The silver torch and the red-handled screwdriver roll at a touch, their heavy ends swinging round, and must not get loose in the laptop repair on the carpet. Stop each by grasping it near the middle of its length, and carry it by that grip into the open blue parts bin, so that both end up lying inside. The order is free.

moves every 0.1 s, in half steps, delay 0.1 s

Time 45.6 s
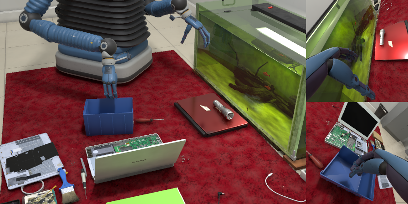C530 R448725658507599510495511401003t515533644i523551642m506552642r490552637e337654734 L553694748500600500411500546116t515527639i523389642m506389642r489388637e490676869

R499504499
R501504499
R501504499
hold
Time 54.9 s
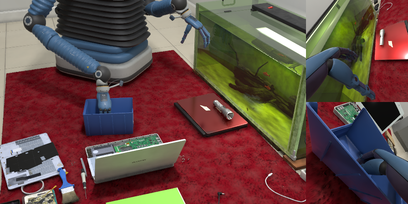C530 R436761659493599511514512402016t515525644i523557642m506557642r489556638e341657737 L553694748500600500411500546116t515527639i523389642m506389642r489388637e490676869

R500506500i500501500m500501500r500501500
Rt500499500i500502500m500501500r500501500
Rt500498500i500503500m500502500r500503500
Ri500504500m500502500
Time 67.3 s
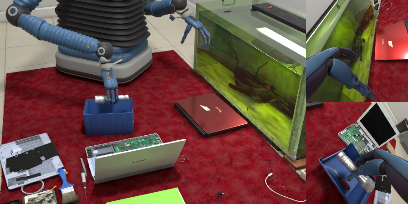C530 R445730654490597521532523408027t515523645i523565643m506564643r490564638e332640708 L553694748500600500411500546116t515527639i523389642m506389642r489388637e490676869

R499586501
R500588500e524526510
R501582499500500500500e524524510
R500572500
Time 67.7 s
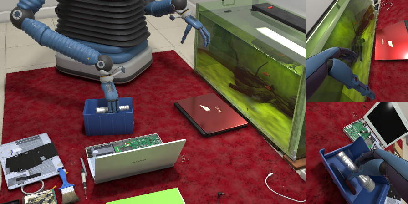C530 R445748655490597522535524409027t515523645i523565643m506564643r490564638e338645710 L553694748500600500411500546116t515527639i523389642m506389642r489388637e490676869

R501558499
R500548500
R500532500t498516499i499486496m501493497r500494498
R499522499t499512500i499490497m500495498r500495498
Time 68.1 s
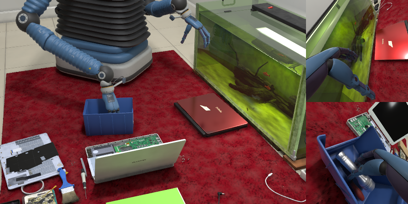C530 R445759655491597522535524409027t515523645i523565643m506564643r490564638e342649713 L553694748500600500411500546116t515527639i523389642m506389642r489388637e490676869

R499512499t500504500i500497499m500498499r500498499
R500506500t501500500i500501500m499500500r501500500
Rt501500500m500501500r500501500
Ri500502500m500501500r500501500
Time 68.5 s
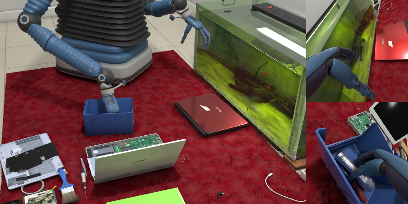C530 R445760655491597522535524409030t515520645i523566642m506565643r490565638e342650713 L553694748500600500411500546116t515527639i523389642m506389642r489388637e490676869

Rt500501500m500501500r500501500
Rt500499500i500505500m500503500r500503500
Rt500497500i500506500m500503499r500503500
Ri500506500
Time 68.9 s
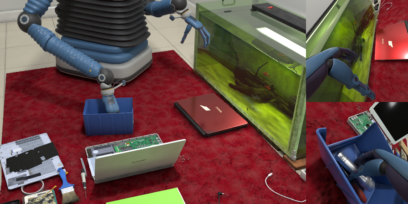C530 R445760655491597522535523409033t515519645i523567642m506567643r490568638e342650713 L553694748500600500411500546116t515527639i523389642m506389642r489388637e490676869

Ri500506501m500502500
hold
Rt500501500
Ri500505501
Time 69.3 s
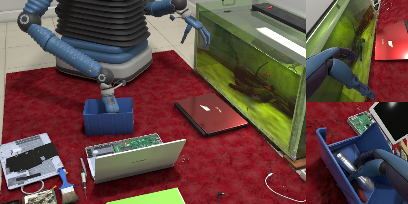C530 R445760655491597521535523409038t515517645i522570642m506570642r490569638e342650713 L553694748500600500411500546116t515527639i523389642m506389642r489388637e490676869

Ri500505502
hold
R500504500i501506502
R500492500
R500474500
R500454500t500499500i500499500r500501499
R500438500t500498500i500495499
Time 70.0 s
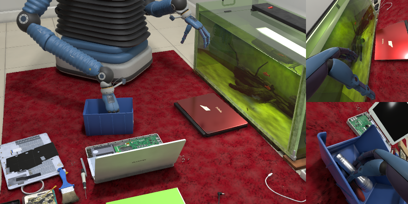C530 R445756655491597522535523409040t515517645i523575644m506570643r490569638e340647712 L553694748500600500411500546116t515527639i523389642m506389642r489388637e490676869

R501422499i500494499m500499500e466462478
R500412500t500498499i500496499
R499408499
R499412501t500496499i500502500m500503500r500502500
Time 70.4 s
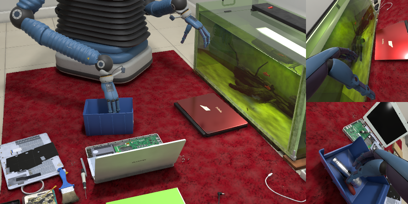C530 R445738655491597521535523409040t515514645i523569643m506569642r490570637e333640708 L553694748500600500411500546116t515527639i523389642m506389642r489388637e490676869

R501416499t500493500i500506500m500506500r500506500
R501426499t500493500i500506500m500507500r500506500e476464476
R500438500
R500450500
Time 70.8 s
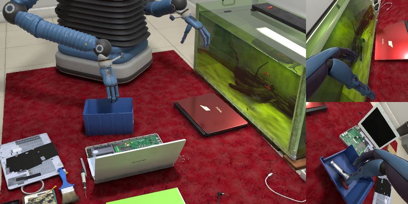C530 R445720655491597521534523409052t515508644i523575642m506575643r490576637e328633704 L553694748500600500411500546116t515527639i523389642m506389642r489388637e490676869

R501462499
R500472497
R499488499
R500498500
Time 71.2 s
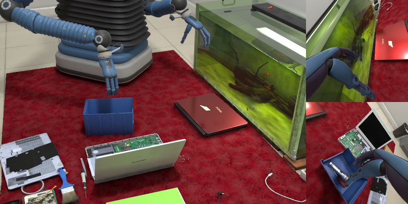C530 R445711655491597522534523409054t515507644i523576642m506576643r489576637e326630703 L553694748500600500411500546116t515527639i523389642m506389642r489388637e490676869

hold
hold
hold
hold
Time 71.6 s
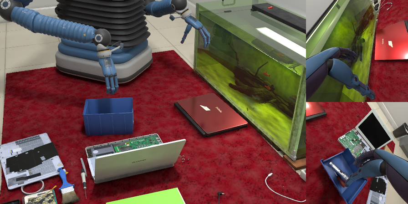C530 R445711655491597522534524409054t515507644i523576642m506576643r489576637e326630703 L553694748500600500411500546116t515527639i523389642m506389642r489388637e490676869

hold
hold
hold
hold
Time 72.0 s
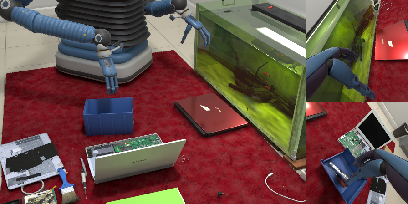C530 R445711655491597522534524409054t515507644i523576642m506576643r489576637e326630703 L553694748500600500411500546116t515527639i523389642m506389642r489388637e490676869

done
